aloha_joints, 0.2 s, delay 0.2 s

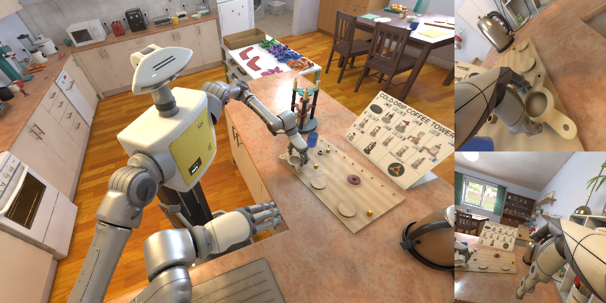R joints 11 70 10 138 -88 46 -157, 410 -167 417, 18 61 -77, 74 43 52, 104, tips 9 -10 133, 25 112 135, 7 113 135, -11 113 131. L joints -21 64 -12 129 46 -45 9, 409 410 39, 0 0 -100, -89 46 0, 70, tips 12 -9 134, 25 -97 136, 7 -93 135, -11 -43 65. Torso joints 881. Base. Camera 529 -396 927, -40 58 -71, 88 45 -13
[-0.358, 1.126, -0.202, 2.250, 0.803, -0.786, 0.156, 0.68, 0.012, -0.009, 0.134, 0.025, -0.097, 0.136, 0.007, -0.093, 0.135, -0.011, -0.043, 0.065, 0.189, 1.227, 0.177, 2.404, -1.528, 0.796, -2.747, 1.00, 0.009, -0.010, 0.133, 0.025, 0.112, 0.135, 0.007, 0.113, 0.135, -0.011, 0.113, 0.131, 0.881, 0.000, 0.000, 0.000]

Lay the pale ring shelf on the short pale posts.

[-0.491, 1.233, 0.026, 2.349, 0.873, -0.827, 0.306, 0.54, 0.013, -0.039, 0.130, 0.024, -0.082, 0.136, 0.007, -0.080, 0.133, -0.011, -0.044, 0.062, 0.188, 1.227, 0.179, 2.405, -1.528, 0.796, -2.747, 1.00, 0.009, -0.010, 0.133, 0.025, 0.112, 0.135, 0.007, 0.113, 0.135, -0.011, 0.113, 0.131, 0.881, 0.000, 0.000, 0.000]
